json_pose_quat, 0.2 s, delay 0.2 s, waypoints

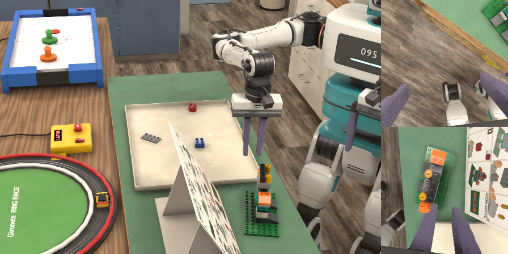R 520 -147 197, 1 0 -100, 63 -78 0, 25. L 414 151 253, 0 0 -100, 0 -100 0, 128. Base. Camera 1664 483 1042, -69 -51 -51, -60 80 2
{"right": {"position": [0.520, -0.147, 0.197], "rotation": [0.001, -0.942, -0.335, -0.005], "gripper": 0.025}, "left": {"position": [0.414, 0.151, 0.253], "rotation": [0.000, 1.000, 0.001, 0.000], "gripper": 0.128}, "base": [0.000, 0.000, 0.000]}

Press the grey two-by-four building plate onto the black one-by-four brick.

{"right": {"position": [0.499, -0.245, 0.176], "rotation": [0.000, -0.904, -0.427, -0.001], "gripper": 0.051}, "left": {"position": [0.414, 0.152, 0.253]}}
